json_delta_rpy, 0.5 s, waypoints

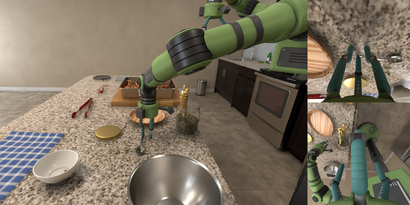R 413 1 404, 0 0 -100, 0 -100 0, 102. L 468 357 17, 0 0 -100, -95 32 0, 32. Camera 17 795 403, 65 -67 -36, -72 -69 1

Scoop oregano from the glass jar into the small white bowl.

{"right": {"position": {"x": 0.1, "y": 0.1, "z": -0.1}}, "left": {"position": {"x": 8.6, "y": 19.8, "z": 7.1}}}
